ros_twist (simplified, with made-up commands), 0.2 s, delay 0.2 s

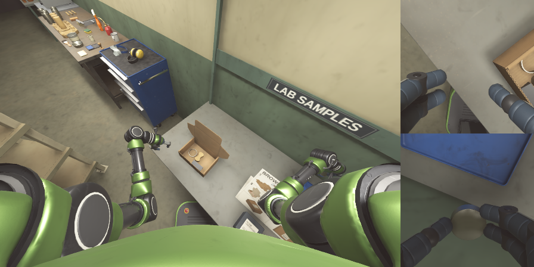R 316 -721 189, 1 -34 -94, 38 87 -31, 29, tips 0 -24 145, 12 21 146, -12 24 146. L 491 243 186, 15 -8 -99, 7 -99 9, 44, tips 0 31 146, 12 -30 146, -12 -30 147. Base. Head 0 58. Camera 102 -2 974, 53 0 -85, 0 -100 0

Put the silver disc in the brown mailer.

right_twist: {linear: {x: 0.077, y: 0.220, z: 0.052}, angular: {x: -0.04, y: -0.08, z: 0.19}}
right_gripper: {position: 0.014}
right_thumb: {thumb_x: 0.000, thumb_y: 0.000, thumb_z: 0.000}
right_index: {index_x: 0.000, index_y: 0.000, index_z: 0.000}
right_middle: {middle_x: 0.000, middle_y: 0.000, middle_z: 0.000}
left_twist: {linear: {x: 0.001, y: 0.002, z: -0.001}, angular: {x: 0.00, y: 0.00, z: 0.00}}
left_gripper: {position: 0.044}
left_thumb: {thumb_x: 0.000, thumb_y: 0.000, thumb_z: 0.000}
left_index: {index_x: 0.000, index_y: 0.000, index_z: 0.000}
left_middle: {middle_x: 0.000, middle_y: 0.000, middle_z: 0.000}
cmd_vel: {linear: {x: 0.000, y: 0.000}, angular: {z: 0.00}}
head: {pan: 0.00, tilt: 0.00}
